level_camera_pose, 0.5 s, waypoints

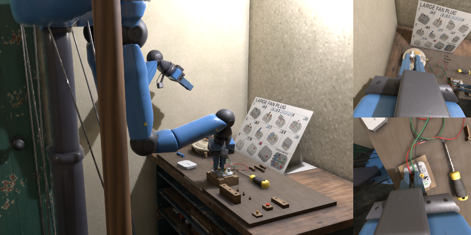R 157 551 1506, -6 94 34, 98 0 19, 15. L 53 290 1890, 69 65 32, 41 0 -91, 15. Base. Camera 638, 0 23 97, 100 2 0
R539638627494594534598500519015 L513572722569565532541500409015 B500500500

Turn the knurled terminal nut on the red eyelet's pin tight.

R539638627487594532593500537007
